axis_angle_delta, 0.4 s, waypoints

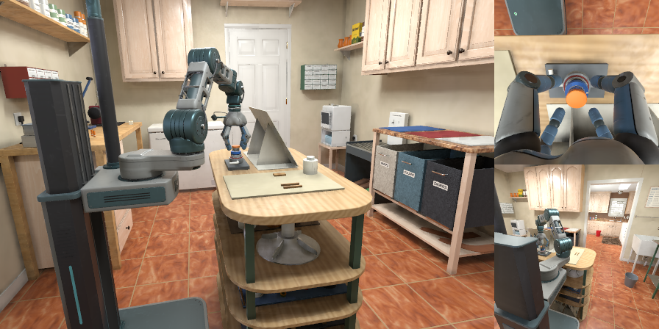R 445 321 104, 0 0 -100, 74 68 0, 76, tips 0 -48 158, 46 0 157, 0 47 157, -46 0 157. Base. Camera 216 -1033 356, 20 95 -25, 98 -21 -2

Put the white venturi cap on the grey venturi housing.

position: 0.0 0.0 1.6; gripper: 8.0; thumb: 0.0 -0.2 0.0; index: 0.3 0.0 0.0; middle: 0.0 0.3 0.0; ring: -0.4 0.0 0.0
